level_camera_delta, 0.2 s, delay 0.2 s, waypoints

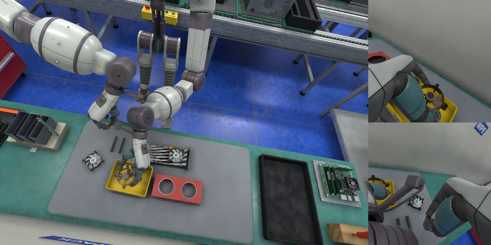R -226 701 356, 0 100 0, -78 0 -63, 0, tips 21 43 153, 24 72 155, 9 56 79. L -142 798 170, -51 72 -47, -68 1 74, 43, tips 22 -14 153, 22 -100 155, 9 -56 79. Camera 888, 11 87 48, 99 -12 0

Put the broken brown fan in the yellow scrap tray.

R501500500500500499501t501513496i502488496m500500500 L497501498500499500484t501481498i502518498m500501501
